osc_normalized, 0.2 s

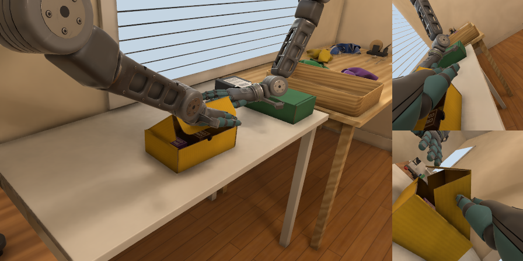R 124 -168 802, 43 44 -79, 28 76 58, 29, tips 55 104 75, 27 142 99, 4 153 102, -17 144 98. L -8 43 836, 2 -22 -98, -13 97 -22, 29, tips 55 -104 74, 27 -143 97, 4 -153 102, -17 -146 96. Base. Camera -450 680 1271, 56 -69 -46, -77 -64 4

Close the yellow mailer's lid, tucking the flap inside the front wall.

[0.000, 0.000, 0.000, 0.000, 0.000, 0.000, 0.42, 0.000, 0.000, 0.000, 0.000, 0.000, 0.000, 0.000, 0.000, 0.000, 0.000, 0.000, 0.000, 0.128, -0.014, -0.056, 0.000, 0.000, 0.000, 0.40, 0.000, 0.000, 0.000, 0.000, 0.000, 0.000, 0.000, 0.000, 0.000, 0.000, 0.000, 0.000, 0.000, 0.000, 0.000]
